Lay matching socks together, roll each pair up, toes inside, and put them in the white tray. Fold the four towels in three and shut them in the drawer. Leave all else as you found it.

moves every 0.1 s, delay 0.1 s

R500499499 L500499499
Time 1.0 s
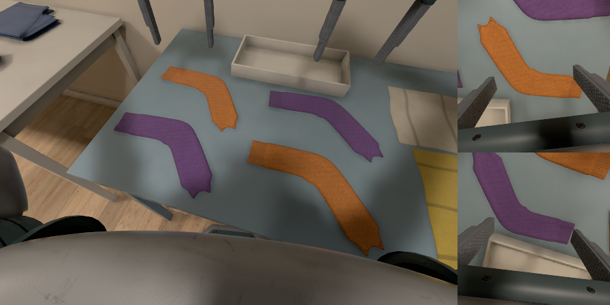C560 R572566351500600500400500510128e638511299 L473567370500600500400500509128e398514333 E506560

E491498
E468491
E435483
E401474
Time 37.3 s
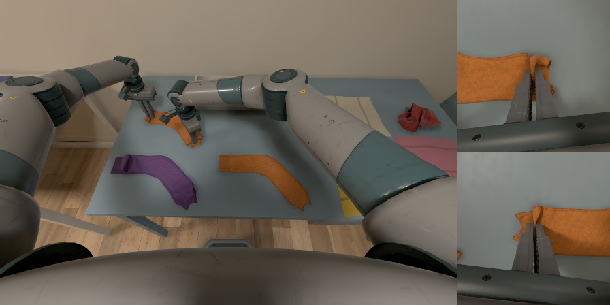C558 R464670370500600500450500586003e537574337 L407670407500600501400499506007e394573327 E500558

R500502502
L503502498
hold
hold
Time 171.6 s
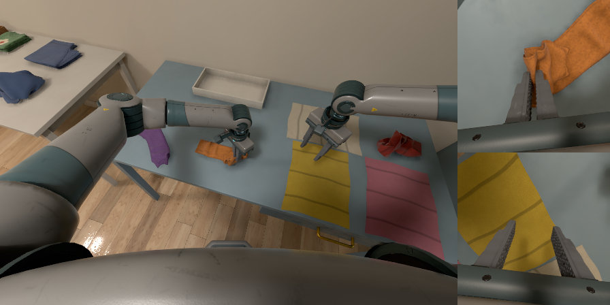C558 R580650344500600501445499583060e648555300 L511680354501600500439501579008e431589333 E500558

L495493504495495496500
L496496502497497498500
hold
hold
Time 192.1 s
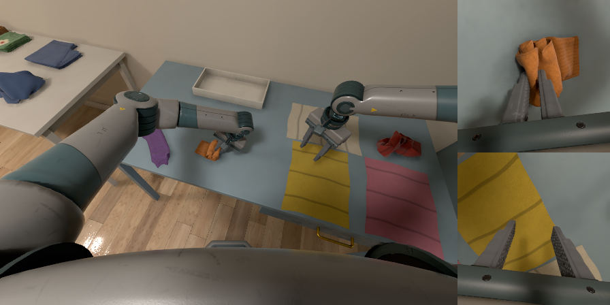C558 R580651344500600501445499583060e648555301 L489686369462591516416459535015e441589334 E500558

L498501499500500499493
L498501499500499500493
L498501499
L498501499500500500500
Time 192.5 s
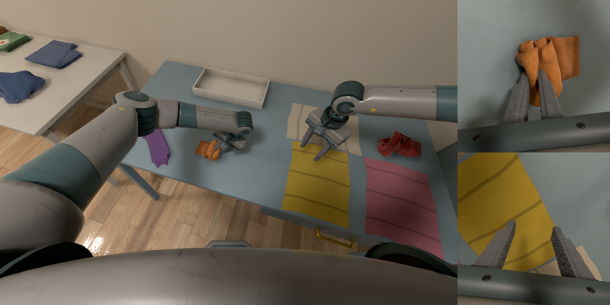C558 R580650344500600501445499583060e648555301 L489686369462591516416459535015e440589334 E500558

L498501499
hold
hold
hold
L498500499499499497500
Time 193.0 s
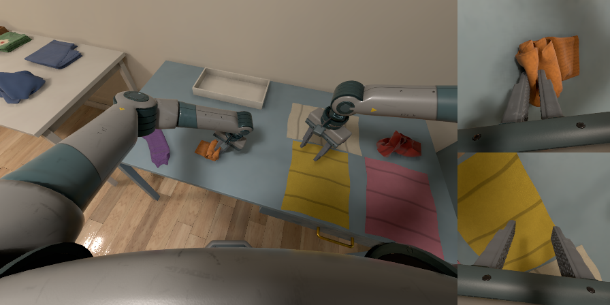C558 R580650344500600501445499583060e648555301 L489686369462591516416459535015e440589334 E500558

L498499499497499494500
L498497499496499490500
L497495500494499487500
L496493500494498485500
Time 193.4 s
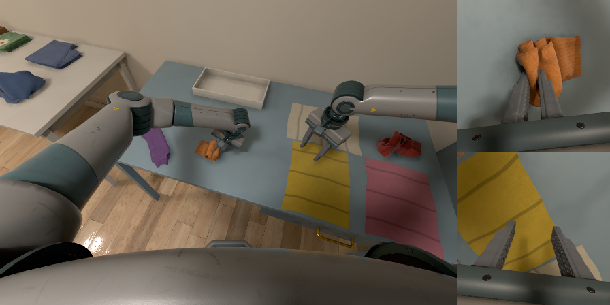C558 R580651344500600501445499583060e648555301 L489685369468594513413466535014e437588334 E500558

L496491500493498484500
L496490500493498483500
L495489500494497483500
L494488501494497484500
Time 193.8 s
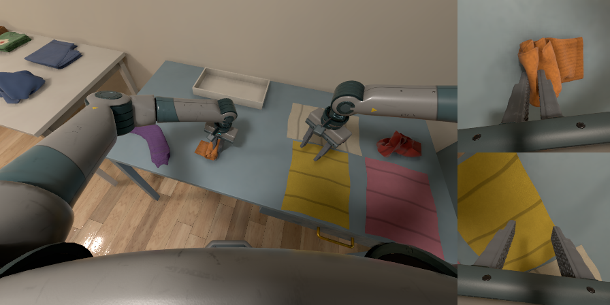C558 R580650344500600501445499583060e648555300 L488682369486599505408485535014e425587333 E500558

L492488501495497484500
L491488501495497485500
L490489501495497486500
L491490501496498488500
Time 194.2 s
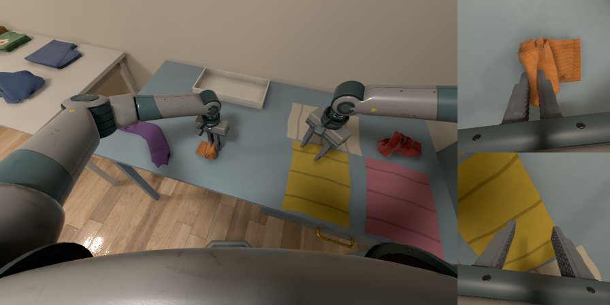C558 R580650344500600501445499583060e648555300 L486679370503600499405503532013e413587330 E500558

L493492500497499491500
L496495499498499494500
hold
L499499499
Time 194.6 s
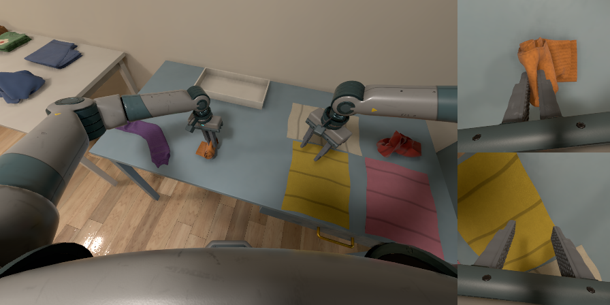C558 R581650344500600501445499583060e648555300 L484677370513599496406514530013e406588327 E500558

hold
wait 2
L497498500499500498500
L495498500499500495500
L491497501497500491500e486501494
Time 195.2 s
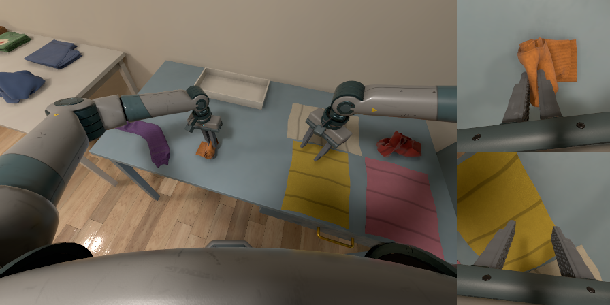C558 R580650344500600501445499583060e648555300 L484677370514599495406515530013e405588327 E500558

L489497502497500488500
L488496503496500486500
L488497502495500485500
L488497502495500484500
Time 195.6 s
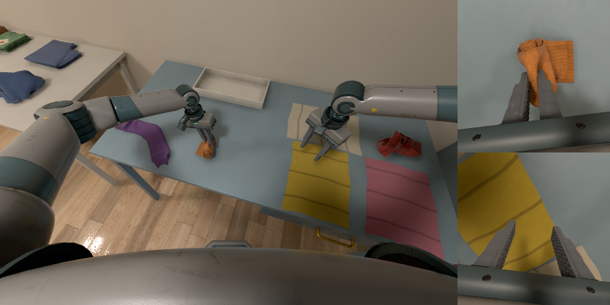C558 R580650344500600501445499583060e648555300 L481676371525596492408527529013e399588324 E500558

L488498502495500484500
L488499502496500485500
L488501502496500485500
L488504502496500486500
